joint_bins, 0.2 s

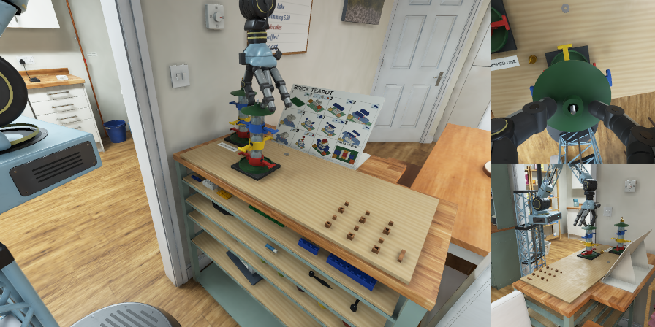R joints 10 28 -20 103 10 49 85, 638 -294 277, -1 -4 -100, -50 -87 4, 41, tips 0 -34 176, 30 117 163, 0 30 178, -30 113 166. Torso joints 635. Camera -103 -609 471, 79 38 -48, 44 -90 1

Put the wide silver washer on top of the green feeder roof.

128 128 128 128 128 128 128 68 128 128 128 128 130 126 128 128 128 128 132 125 128
